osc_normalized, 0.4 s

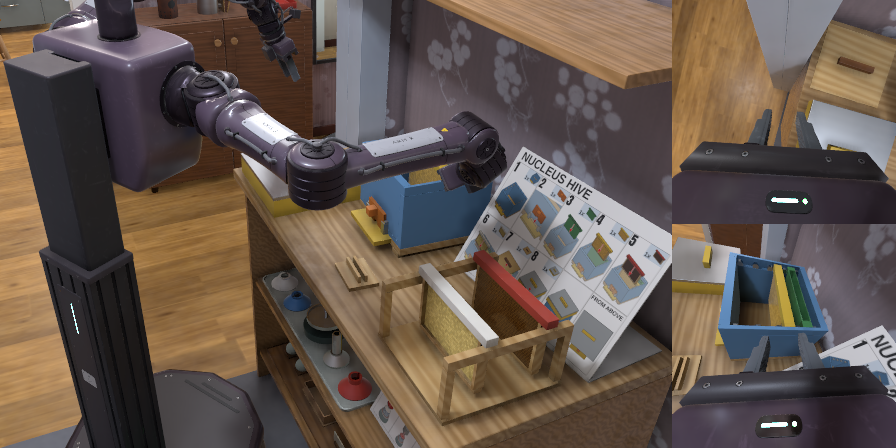R 423 -568 238, 67 51 -53, 72 -61 33, 40. L 687 91 236, 38 -14 -92, -34 -94 0, 34. Base. Camera -763 -1086 900, 69 49 -53, 58 -82 1

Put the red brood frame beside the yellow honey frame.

[-0.392, -0.433, -0.034, -0.085, 0.027, -0.038, 0.28, 0.000, 0.000, 0.000, 0.000, 0.000, 0.000, 0.39, 0.000, 0.000, 0.000]
